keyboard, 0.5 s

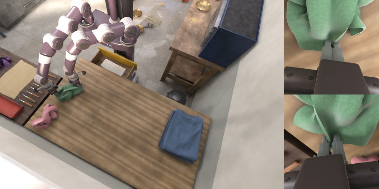R -654 1066 401, -3 99 -10, 64 -6 -77, 10. L -486 1069 492, -2 100 -7, -37 5 93, 5. Base. Camera 1884, 6 93 36, 100 -7 0

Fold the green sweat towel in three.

R> r31 s1 k1 e3 j1 x3 L> d4 r35 s2 i1 j2 x1
